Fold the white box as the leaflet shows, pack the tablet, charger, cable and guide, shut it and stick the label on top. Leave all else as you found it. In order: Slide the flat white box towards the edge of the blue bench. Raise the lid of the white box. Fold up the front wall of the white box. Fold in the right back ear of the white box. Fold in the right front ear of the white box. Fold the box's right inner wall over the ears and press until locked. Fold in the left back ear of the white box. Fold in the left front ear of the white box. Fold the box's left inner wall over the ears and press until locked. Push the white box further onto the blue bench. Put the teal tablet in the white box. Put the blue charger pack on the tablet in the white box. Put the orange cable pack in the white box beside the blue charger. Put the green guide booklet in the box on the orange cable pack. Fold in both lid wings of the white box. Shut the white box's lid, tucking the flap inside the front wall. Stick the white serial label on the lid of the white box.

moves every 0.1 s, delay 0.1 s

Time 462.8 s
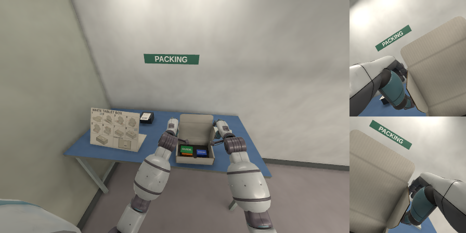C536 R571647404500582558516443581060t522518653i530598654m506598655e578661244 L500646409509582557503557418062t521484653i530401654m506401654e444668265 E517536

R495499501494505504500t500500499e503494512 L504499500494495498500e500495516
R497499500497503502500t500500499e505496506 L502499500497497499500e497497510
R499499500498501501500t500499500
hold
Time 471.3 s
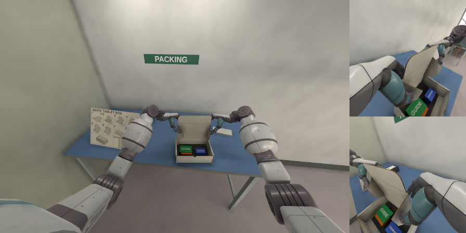C536 R561646409440577476465502594061t522517653i530598654m506598655e596624288 L509645408553578467447501415031t522465651i530414653m506412653e423646309 E517536

R500500500 L502500500499491497500i500519495m500511498
L503501501498492497500t500491498m500510499
Rt501500500 L503500501498492497500t501491497i500515496m500507499
L503500500499493497500t501494499i500510498m500504501
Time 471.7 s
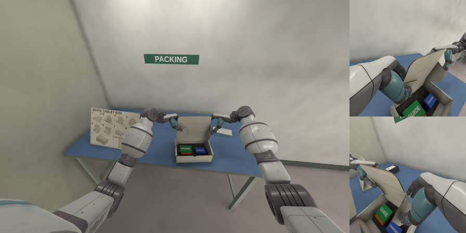C536 R561646409440577476465502594061t522517653i530598654m506598655e596624288 L510645409561575474459501409008t522453649i530424652m506425651e425650303 E517536

L502500500500495498500t501500501i500506499m500500501
L503500500500496498500t500503502i500504500m500499502
Rt501502500 L503500500499497498500t500504502i500503500
Lt500504502i500501501
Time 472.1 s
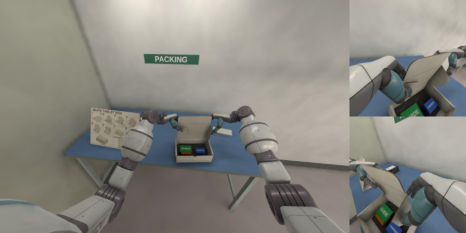C536 R561646409440577476465502594062t522516653i530598654m506598655e596624288 L511645409565573479467502406009t521456651i530427653m506426653e427652300 E517536

L501500500500500500500t500503502i500500501m500500501
Lt500502501
Rt502503500 Lt501501501i500499500m500499501
Lt501501500
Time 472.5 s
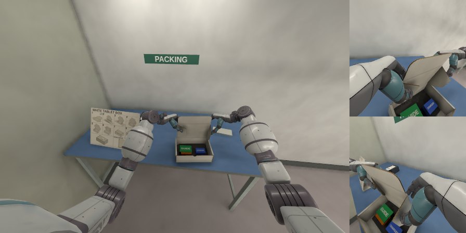C536 R561646409441577476465502594061t521517653i530598654m506598655e596624288 L511645409566572479468501405016t521462653i530425654m506425654e427653299 E517536

Lt501501500
hold
hold
Rt503502500 Li500499500m500499500
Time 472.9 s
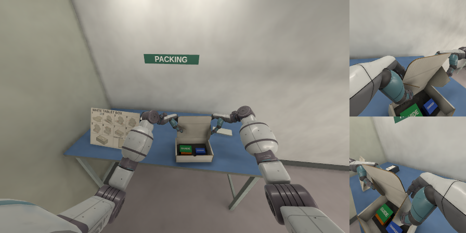C536 R561646409440577476465502594060t521518653i530598654m506598655e596624288 L511645409566572479468501405019t521464653i530424654m506425654e427653299 E517536

Lt501500500
R498500500500499500500
R497501500501498500500
R494503499503497501500 L501500499
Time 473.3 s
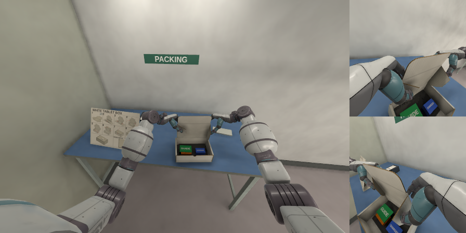C536 R560646409441577475464502593060t521518653i530598654m506598655e596624288 L511645409566572479468501405021t520464653i530423654m506424654e427653299 E517536

R492505498504496501500 L501501497502500500500
R492508493506496501500 L501502492506500500500
R494508489508497501500 L500503488509500500500
R498510485510498501500t500501500 L500505483513500500500
